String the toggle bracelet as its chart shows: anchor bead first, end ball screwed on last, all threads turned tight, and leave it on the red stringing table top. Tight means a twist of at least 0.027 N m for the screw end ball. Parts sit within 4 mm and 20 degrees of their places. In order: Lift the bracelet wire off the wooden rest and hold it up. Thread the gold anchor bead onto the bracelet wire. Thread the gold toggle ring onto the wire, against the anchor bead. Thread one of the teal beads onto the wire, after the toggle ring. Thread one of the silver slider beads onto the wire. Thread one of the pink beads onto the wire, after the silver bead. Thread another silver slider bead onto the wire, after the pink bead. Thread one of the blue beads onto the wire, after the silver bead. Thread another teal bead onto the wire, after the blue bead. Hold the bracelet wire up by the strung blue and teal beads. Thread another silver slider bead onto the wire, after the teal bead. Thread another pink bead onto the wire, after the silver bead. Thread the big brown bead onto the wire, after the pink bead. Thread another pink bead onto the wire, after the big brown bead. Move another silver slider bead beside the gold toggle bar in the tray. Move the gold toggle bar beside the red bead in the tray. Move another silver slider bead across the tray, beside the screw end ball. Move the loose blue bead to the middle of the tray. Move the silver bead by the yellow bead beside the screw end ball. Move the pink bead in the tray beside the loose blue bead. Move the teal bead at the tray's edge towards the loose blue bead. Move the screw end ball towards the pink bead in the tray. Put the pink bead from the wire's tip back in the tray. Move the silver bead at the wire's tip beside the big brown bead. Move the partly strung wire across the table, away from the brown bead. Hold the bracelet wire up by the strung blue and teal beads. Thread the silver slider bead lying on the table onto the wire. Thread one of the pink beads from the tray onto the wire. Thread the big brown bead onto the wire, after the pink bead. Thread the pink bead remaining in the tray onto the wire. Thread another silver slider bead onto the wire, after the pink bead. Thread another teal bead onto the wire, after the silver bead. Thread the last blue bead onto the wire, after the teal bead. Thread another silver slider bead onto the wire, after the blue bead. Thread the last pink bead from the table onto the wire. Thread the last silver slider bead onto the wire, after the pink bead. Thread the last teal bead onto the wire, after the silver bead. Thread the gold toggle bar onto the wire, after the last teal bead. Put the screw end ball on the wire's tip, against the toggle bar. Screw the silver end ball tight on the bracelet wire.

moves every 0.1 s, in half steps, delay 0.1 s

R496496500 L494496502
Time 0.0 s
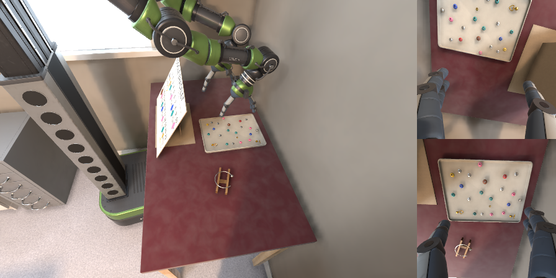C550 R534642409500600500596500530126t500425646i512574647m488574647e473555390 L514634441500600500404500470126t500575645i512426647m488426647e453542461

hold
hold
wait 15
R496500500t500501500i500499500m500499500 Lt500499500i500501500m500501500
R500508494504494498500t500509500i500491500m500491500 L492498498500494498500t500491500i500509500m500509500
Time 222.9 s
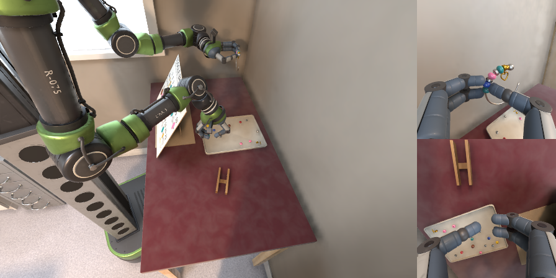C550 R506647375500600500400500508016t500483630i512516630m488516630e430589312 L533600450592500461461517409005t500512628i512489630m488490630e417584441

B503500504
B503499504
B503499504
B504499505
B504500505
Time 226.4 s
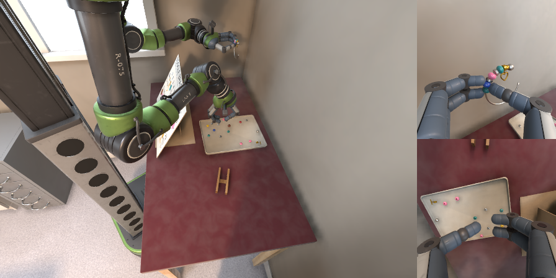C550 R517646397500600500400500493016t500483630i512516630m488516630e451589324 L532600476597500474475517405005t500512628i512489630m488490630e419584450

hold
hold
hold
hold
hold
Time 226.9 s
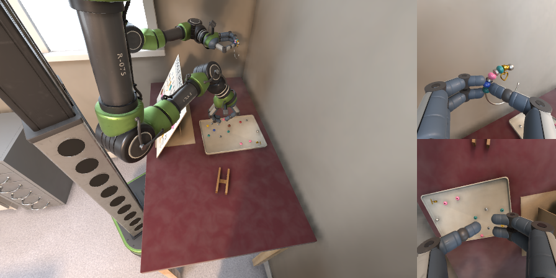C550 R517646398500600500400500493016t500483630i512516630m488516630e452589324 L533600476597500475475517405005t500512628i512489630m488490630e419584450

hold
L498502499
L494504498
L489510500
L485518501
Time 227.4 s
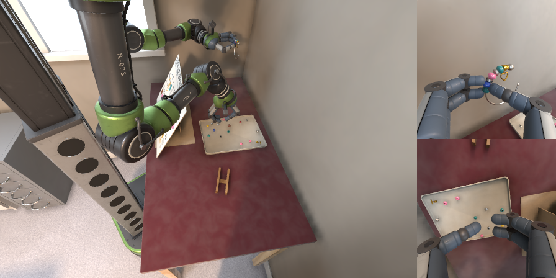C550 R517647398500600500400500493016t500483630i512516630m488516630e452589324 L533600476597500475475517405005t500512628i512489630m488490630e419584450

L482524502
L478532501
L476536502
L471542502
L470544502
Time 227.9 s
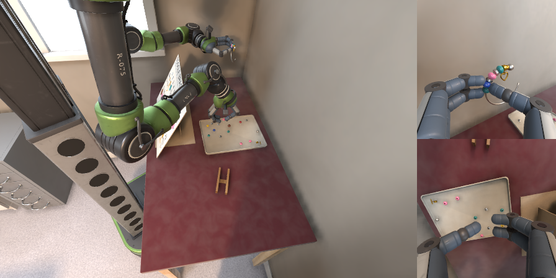C550 R517647398500600500400500493016t500483630i512516630m488516630e452589324 L529606477597500475475517405005t500512628i512489630m488490630e418585450

L469548503
L467550503
L466552505
L465552502
L467552503
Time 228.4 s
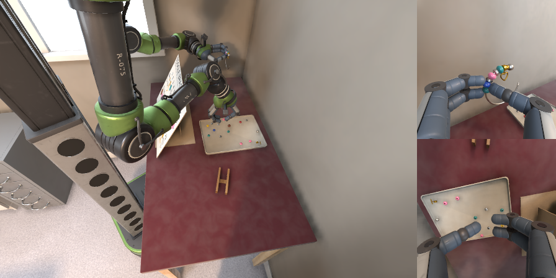C550 R517647398500600500400500493016t500483630i512516630m488516630e452589324 L524614478597499475475517405005t500512628i512489630m488490630e416585450

L467550503
L469548503500498500500
L471544504
L473540503
L476534502
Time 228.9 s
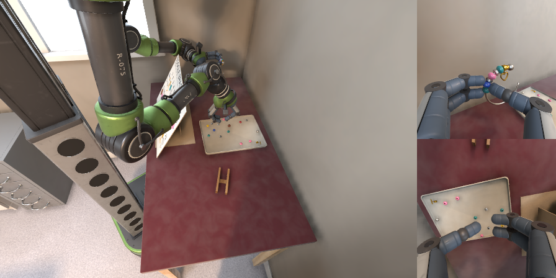C550 R517647398500600500400500493016t500483630i512516630m488516630e452589324 L517625479597499475476516404005t500512628i512489630m488490630e415585451

L480528501
L485520501
L489514500
hold
hold
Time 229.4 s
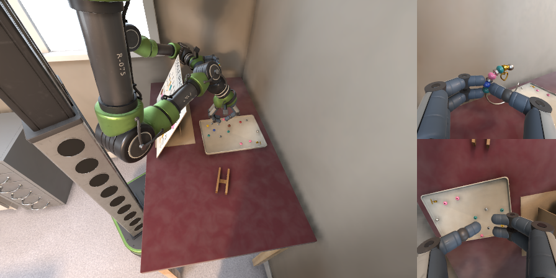C550 R517647398500600500400500493016t500483630i512516630m488516630e452589325 L514630479597499476476517404005t500512628i512489630m488490630e415584453

hold
hold
hold
hold
R500498500502512505500
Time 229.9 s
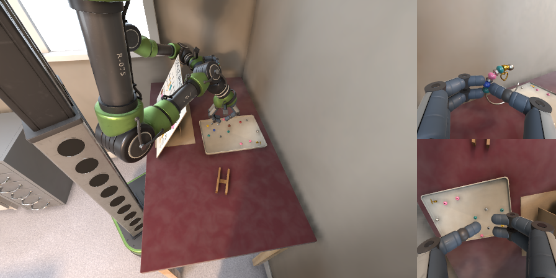C550 R517647398500600500400500493016t500483630i512516630m488516630e452589325 L514630479597500476476517404005t500512628i512489630m488490630e416584453

R500498500505524510500
R502502501506542517500
R503510503508556520500
R504522506507566522500
R503534510508570520500
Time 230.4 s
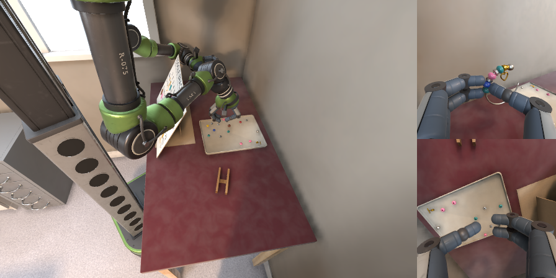C550 R517647398492600504401491514016t500483630i512516630m488516630e453589328 L514630479597500476476517404005t500512628i512489630m488490630e415584453

R504546512505572517500
R503554514501574513500
R503562514498576512500
R505566515495576509500
R503568516492576505500
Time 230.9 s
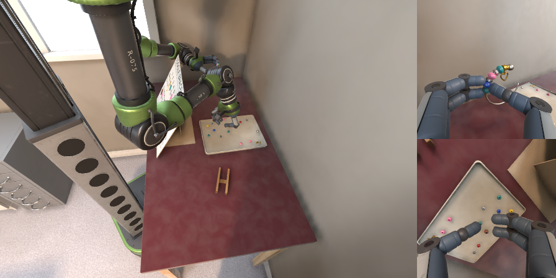C550 R518657401486598513421481558016t500483630i512516630m488516630e458591335 L514630479597500476476517404005t500512628i512489630m488490630e415584453

R503570516489576502500
R503566516486574497500
R501564513483574494500
R501556513480572490500
R500548511478570490500
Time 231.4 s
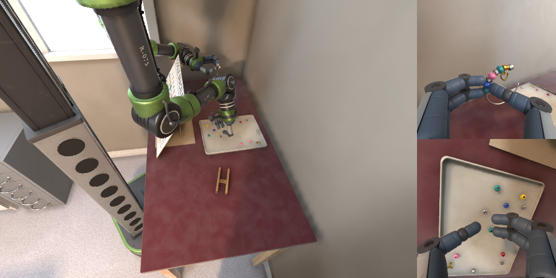C550 R519670404492599511458487590016t500483630i512516630m488516630e466591345 L514630479597500476476517404005t500512628i512489630m488490630e415584453

R499536508481560489500
R499524504485546490500
R498512499489528494500
hold
R498500499496506499500
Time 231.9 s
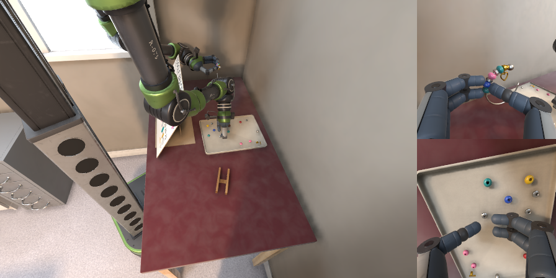C550 R519676405500600501490499599016t500483630i512516630m488516630e472589355 L514631479597500476476517404005t500512628i512489630m488490630e415584453

hold
hold
hold
hold
R502510494497500501500
R503520492496500500500
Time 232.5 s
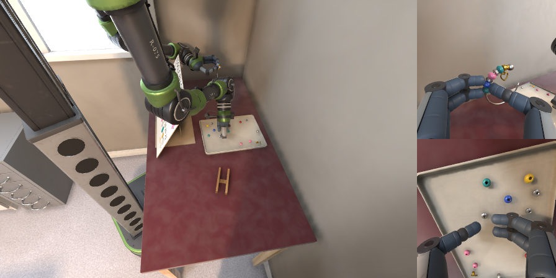C550 R519676406500600500492500600016t500483630i512516630m488516630e473589356 L514630479597500476476517404005t500512628i512489630m488490630e415584453

R503528492
R502528494
R501524496498502499500
R499518497
hold
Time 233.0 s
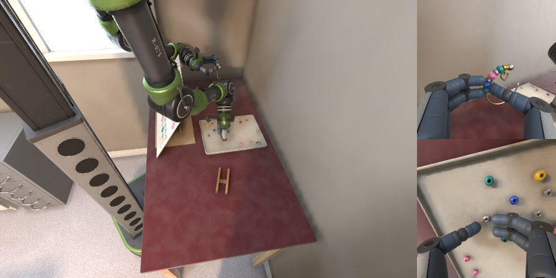C550 R520681405500600498492502600016t500483630i512516630m488516630e475588359 L514630479597500476476517404005t500512628i512489630m488490630e415584453

R498504499500500500500
hold
Rt500504500i500496500m500496500
Rt500505500i500495500m500495500
Rt500505500i500495500m500495500
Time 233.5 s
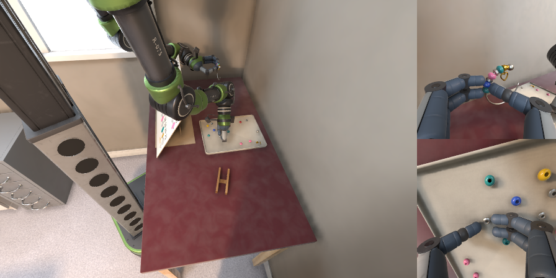C550 R520682404500600497492503600013t500485629i512514631m488515631e475588360 L514630479597500476476517404005t500512628i512489630m488490630e415584453

Rt500505500i500495500m500495500
Rt500504500i500495500m500495500
Rt500504501i500495500m500495500
Rt500499501i500501500m500495500
Rt500500499i500499499m500500499
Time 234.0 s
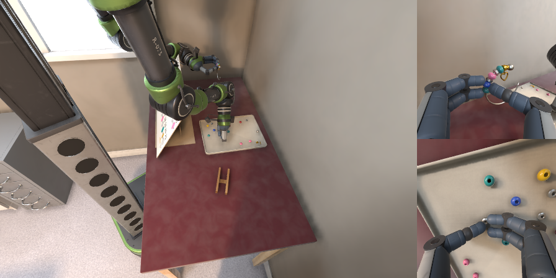C550 R520682405500600497492503600001t500490629i512509631m488507631e475588360 L514630479597500476476517404005t500512628i512489630m488490630e415584453

Rt500502498i500497498m500500499
hold
hold
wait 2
R499496497
R499488497
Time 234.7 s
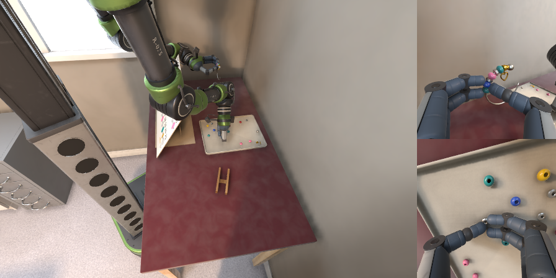C550 R520682405500600497492503600000t500491628i512510631m488507630e475588360 L514630479597500476476517404005t500512628i512489630m488490630e415584453

R499480497
R499472497
R499464497
R499462497
R498468499
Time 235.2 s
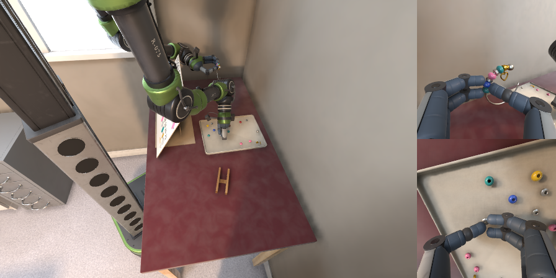C550 R520678405500600497492503600000t500491628i512509631m488507630e474589358 L514630479597500476476517404005t500512628i512489630m488490630e415584453

hold
hold
hold
hold
L499498497501500496500
L499500497502500494500
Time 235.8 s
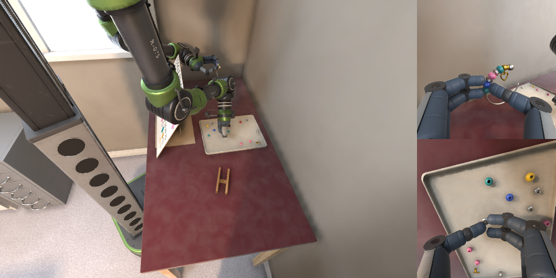C550 R520675405500600497492503600000t500491628i512509631m488507630e473589357 L514630479597500476476517404005t500512628i512489630m488490630e415584453

L499500497503500491500
L498500499503500491500
hold
Ri500496498m500499500 L498498499
hold
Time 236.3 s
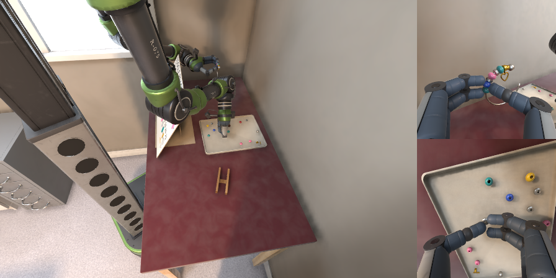C550 R519675405500600497492503600000t500491628i512509631m488507630e473589357 L514631479597495475477519405005t500512628i512489630m488490630e416584454

hold
hold
hold
R499488502503486499500
R499476508503472497500
R497452525506452496500
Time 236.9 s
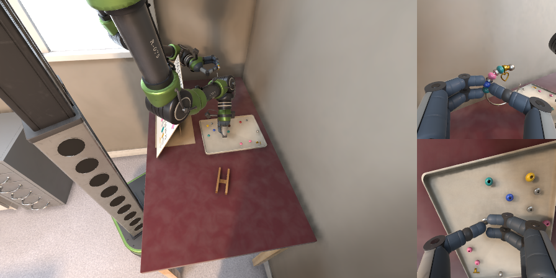C550 R519675405500600497492503600000t500491628i512509631m488506630e473589356 L514630479597495475477520405005t500512628i512489630m488490630e416584454

R494432545508438495500
R493414570511430493500
R491404586511428493500
R492400602511430493500
R492400608509432493500
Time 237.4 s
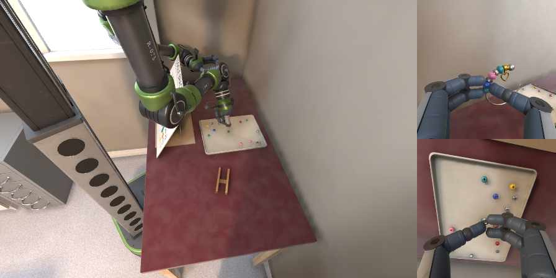C550 R519663414503600503455498589000t500491628i512509631m488506630e469590353 L514630479597495475477520405005t500512628i512489630m488490630e416584454

R492402612509434493500
R490404614509436493500
R492404614511436493500
R489406615511434493500
R492410614511432493500
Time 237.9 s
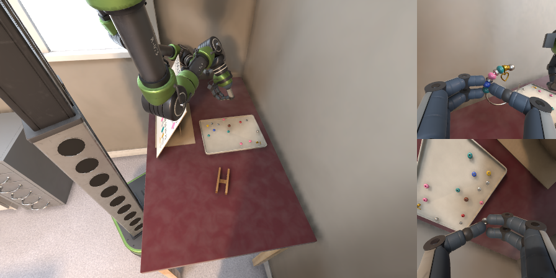C550 R518644436504599511421497562000t500491628i512509631m488506630e470589360 L514631479597495475477520405005t500512628i512489630m488490630e416584454

R491416612511428493500
R493430600511424493500
R495446583513424494500
R496468556511434493500
R498484533510448495500
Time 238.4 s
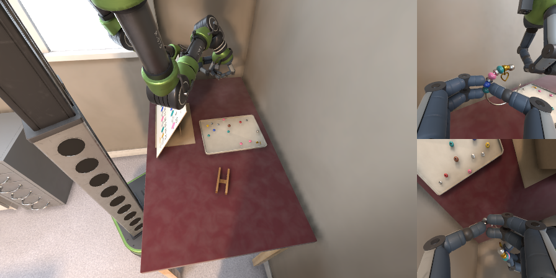C550 R516630455501598518403497523000t500491628i512509631m488506630e471586368 L514631479597495475477519405005t500512628i512489630m488490630e416584454

R499494515508466496500
R500498506505482498500t500501500i500495497
R500498500
L499498497
hold
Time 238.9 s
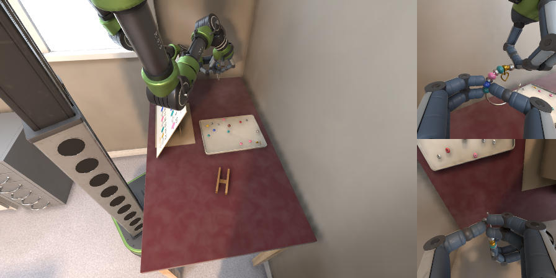C550 R516627461498597523400499495000t500490629i512509631m488506630e472587367 L514631479597495475477520405005t500512628i512489630m488490630e416584454

hold
hold
hold
R493512502501502496500
R490522505502504494500
R489530507505506491500
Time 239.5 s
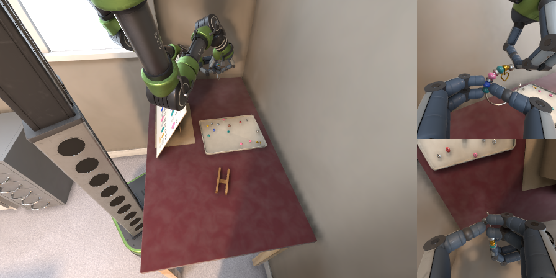C550 R516628461499597523400500495000t500490629i512509631m488506630e471587367 L514630479597495475477520405005t500512628i512489630m488490630e416584454

R492530505506508489500
R494524504
R497518501
R499510502
R500510500
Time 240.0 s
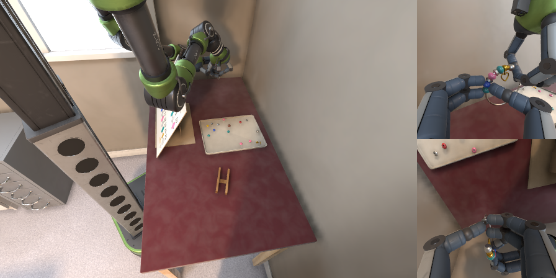C550 R515633463505597526400505498000t500490629i512509631m488506630e470587366 L514630479597495475477520405005t500512628i512489630m488490630e416584454

R500508500
R500508500
hold
hold
hold
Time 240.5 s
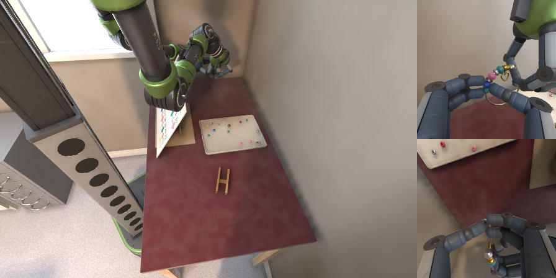C550 R515635463505597526400505499000t500490629i512509631m488506630e470587366 L514630479597495475477520405005t500512628i512489630m488490630e416584454

hold
R499502497
hold
R498504499
R498504499
hold
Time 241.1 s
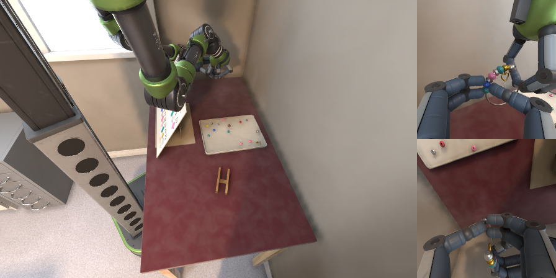C550 R515635463505597526400505499000t500490629i512509631m488506630e470587366 L514631479597495475477520405005t500512628i512489630m488490630e416584454

hold
hold
hold
Ri500498499
Rt500501500i500499500
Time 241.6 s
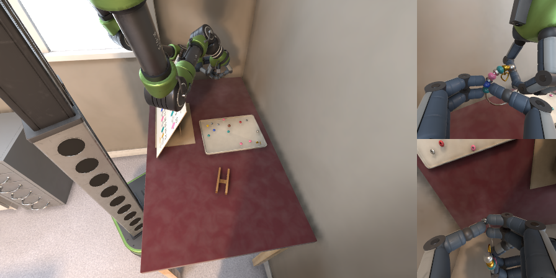C550 R515636464505597526400505499000t500490629i512509631m488506630e470587366 L514631479597495475477520405005t500512628i512489630m488490630e416584454

Rt500498500i500502500m500502500
Rt500497500i500503500m500503500
Rt500495500i500505500m500505500
Rt500494500i500507499m500509500
Ri500505500m500508501
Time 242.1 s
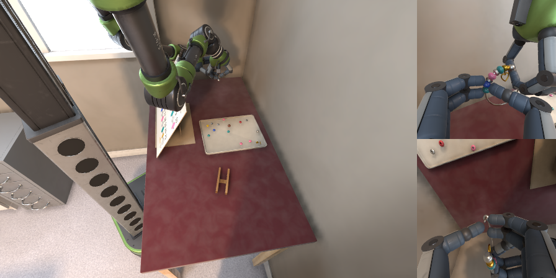C550 R515636464505597526400505499005t500488629i512511631m488508630e470587366 L514631479597495475477520405005t500512628i512489630m488490630e416584454

hold
hold
hold
R501498498
R500494496
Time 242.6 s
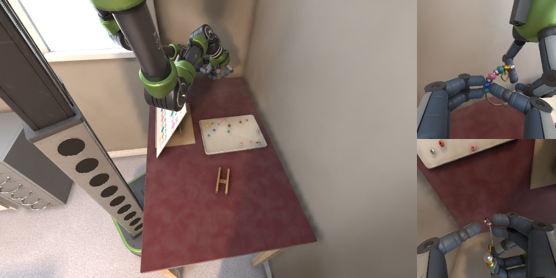C550 R515636464505597526400505499016t500483629i512516631m488516630e470587366 L514630479597495475477520405005t500512628i512489630m488490630e416584454

R500488496
R499478491
R502480477497506501500t500499501i500501500m500501500
R510488455495514502500
R521504427490524503500
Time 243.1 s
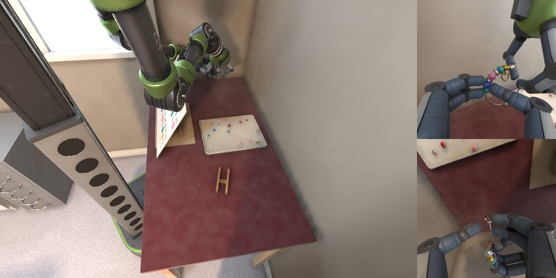C550 R515634463505597526400505499016t500483629i512516631m488516630e470587365 L514631479597495475477520405005t500512628i512489630m488490630e416584454

R532522401490530505500t500499500
R540536385487534506500
R547544379487538506500
R551554378487542506500
R554562383487544506500
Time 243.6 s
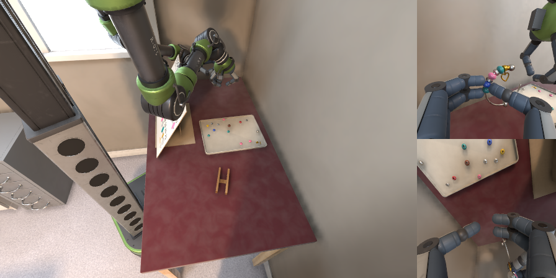C550 R521638446506598518402503517018t500482630i512517631m488517631e469589358 L514630479597495475477520405005t500512628i512489630m488490630e416584454

R554570388487542506500
R553578392487538506500
R550582395489534507500
R548584394492530505500
R544584393492528505500
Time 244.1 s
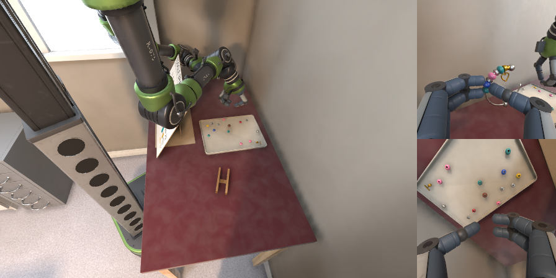C550 R531651424505599509409501542018t500482630i512517631m488517631e469590352 L514631479597495475477520405005t500512628i512489630m488490630e416584454

R542584392492526504500
R541586394492526504500
R541586394492528505500
R535578404492528505500
R527562427494526504500
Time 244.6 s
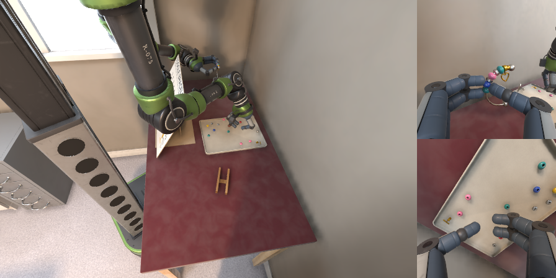C550 R540668404502600503418500558018t500482630i512517631m488517631e469590349 L514630479597495475477520405005t500512628i512489630m488490630e416584454

R515542452495520502500
R507522475
hold
hold
hold
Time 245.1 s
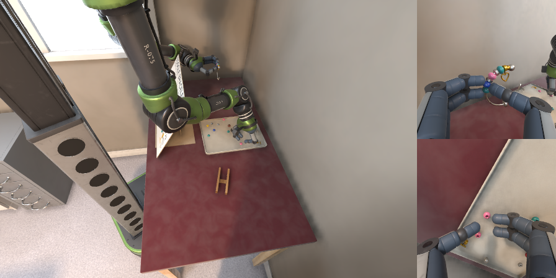C550 R543676395500600500426500568018t500482630i512517631m488517631e472590350 L514630479597495475477520405005t500512628i512489630m488490630e416584454

hold
hold
R499510502499500497500
R499520504495500496500
R499528504
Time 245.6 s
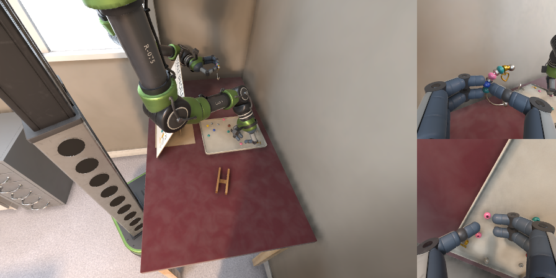C550 R543676395500600500427500568018t500482630i512517631m488517631e472590350 L514630479597495475477520405005t500512628i512489630m488490630e416584454

R499528502497502497500
R498524499
R498520499
hold
hold
